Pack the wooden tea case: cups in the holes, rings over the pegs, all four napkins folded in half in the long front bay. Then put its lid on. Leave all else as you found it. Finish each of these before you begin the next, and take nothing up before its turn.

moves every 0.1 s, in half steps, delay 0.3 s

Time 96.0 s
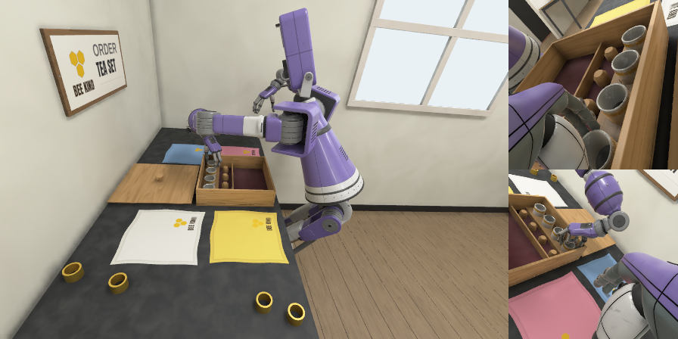C529 R522586591500600500415500448096t515488623i521606624m504606625r487607622e608566615 L457642521500600500424500565054t515489624i524420625m506420625r490458557e461572475

Lr500500503
hold
Lr500500501
hold
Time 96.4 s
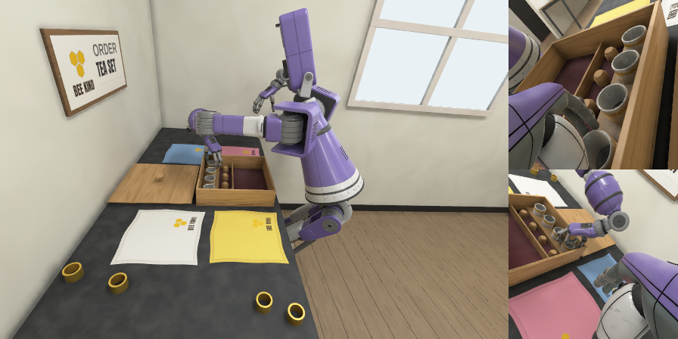C529 R522586591500600500415500448096t515488623i521606624m504606625r487607622e608566615 L457642521500600500424500565056t515489624i524418625m506418625r490460565e461572475

L500492500e498488502
L500474500498502500500
L500452500
L500434498500500502500
L499426482500492500500
L499426456500480500500e488458439
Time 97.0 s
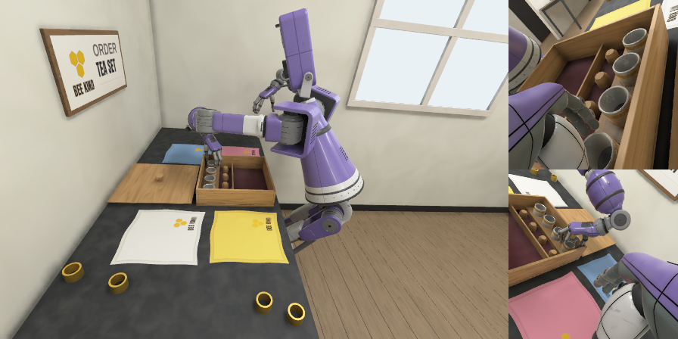C529 R522586590500600500415500448096t515488623i521606624m504606625r487607622e608566615 L457639521500600500424500566056t515489624i524418625m506418625r490460566e461570475

L496442438500470500500e489462421
L496464434500466498500
L496482436500464498500
L494494440500464498500
